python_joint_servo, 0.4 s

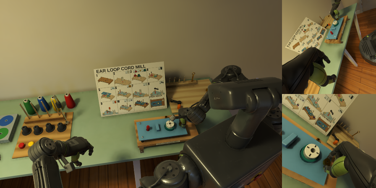R joints 83 27 -104 135 45 -107 130, 351 -88 858, 0 1 -100, 93 -37 0, 9, tips 15 31 124, 15 64 126, 6 45 63, -10 43 56, -22 42 51. L joints 76 99 -68 102 127 -80 -62, 332 432 996, -1 -1 -100, -40 92 0, 25, tips 15 -19 125, 15 -74 125, 7 -44 74, -10 -41 66, -21 -39 60. Torso joints 379. Base. Camera -144 405 1770, 63 -32 -71, -48 -88 -3
right.servo_j([1.448, 0.471, -1.813, 2.361, 0.786, -1.860, 2.263])
right.gripper.move(0.009)
right.move_thumb(0.015, 0.031, 0.124)
right.move_index(0.015, 0.064, 0.126)
right.move_middle(0.006, 0.045, 0.063)
right.move_ring(-0.010, 0.043, 0.056)
right.move_little(-0.022, 0.042, 0.051)
left.servo_j([1.324, 1.722, -1.181, 1.787, 2.213, -1.401, -1.088])
left.gripper.move(0.025)
left.move_thumb(0.015, -0.019, 0.125)
left.move_index(0.015, -0.074, 0.125)
left.move_middle(0.007, -0.044, 0.074)
left.move_ring(-0.010, -0.041, 0.066)
left.move_little(-0.021, -0.039, 0.060)
torso.move(0.379)
base.move(0.000, 0.000, 0.000)

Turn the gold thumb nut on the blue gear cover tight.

right.servo_j([1.469, 0.463, -1.829, 2.359, 0.803, -1.847, 2.274])
right.gripper.move(0.017)
right.move_thumb(0.014, 0.024, 0.124)
right.move_index(0.015, 0.070, 0.126)
right.move_middle(0.006, 0.045, 0.065)
right.move_ring(-0.010, 0.042, 0.058)
right.move_little(-0.021, 0.041, 0.052)
left.servo_j([1.323, 1.722, -1.182, 1.788, 2.212, -1.400, -1.088])
left.move_thumb(0.015, -0.019, 0.124)
left.move_ring(-0.010, -0.040, 0.065)
left.move_little(-0.022, -0.039, 0.059)
